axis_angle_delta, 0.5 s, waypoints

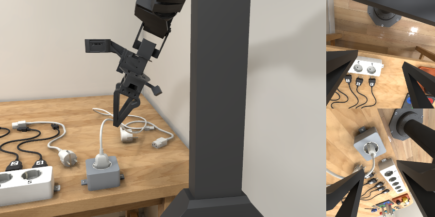R 436 -404 158, -5 42 -91, -99 8 10, 48. L 285 -3 220, -3 0 -100, -1 100 0, 66. Camera -122 -383 369, 92 -20 -33, -20 -98 2

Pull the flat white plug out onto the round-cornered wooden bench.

right position: 2.1 1.6 -3.8; rotation: 0.32 -0.17 0.93 13.0
left position: 0.0 0.0 0.0
